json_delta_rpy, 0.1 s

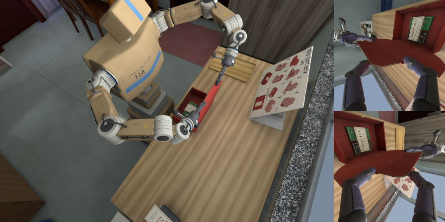R 514 -100 254, 3 82 -57, 11 57 82, 66, tips 0 -41 146, 0 41 147. L 514 92 254, 3 -82 -58, -13 57 -81, 66, tips 0 41 146, 0 -41 147. Base. Camera 628 -449 962, -32 33 -89, 84 54 -10

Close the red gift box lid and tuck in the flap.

{"right": {"position": {"x": -4.1, "y": 0.7, "z": -2.3}, "rotation": {"roll": -1.4, "pitch": -4.7, "yaw": 3.3}}, "left": {"position": {"x": -4.2, "y": -0.7, "z": -2.3}, "rotation": {"roll": 1.4, "pitch": -4.8, "yaw": -3.3}}}
